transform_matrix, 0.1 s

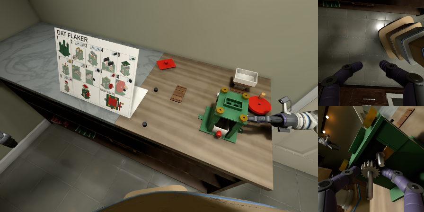R 330 -372 105, 26 95 -15, 43 -26 -87, 39, tips 0 -28 146, 0 27 146. L 270 333 256, 0 0 -100, -41 -91 0, 30, tips 0 24 146, 0 -23 146. Base. Camera 89 -10 572, 59 -7 -80, -13 -99 0
right matrix: 0.864 0.430 0.264 0.330 -0.162 -0.259 0.952 -0.372 0.478 -0.865 -0.154 0.105; gripper: 0.039; thumb: 0.000 -0.028 0.146; index: 0.000 0.027 0.146
left matrix: 0.910 -0.414 0.003 0.270 -0.414 -0.910 -0.003 0.333 0.004 0.002 -1.000 0.256; gripper: 0.030; thumb: 0.000 0.024 0.146; index: 0.000 -0.023 0.146
base: 0.000 0.000 0.000

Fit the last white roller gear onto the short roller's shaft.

right matrix: 0.864 0.430 0.264 0.319 -0.162 -0.260 0.952 -0.397 0.478 -0.865 -0.155 0.106; gripper: 0.044; thumb: 0.000 -0.030 0.146; index: 0.000 0.030 0.146
left matrix: 0.910 -0.414 0.003 0.271 -0.414 -0.910 -0.004 0.333 0.004 0.002 -1.000 0.256
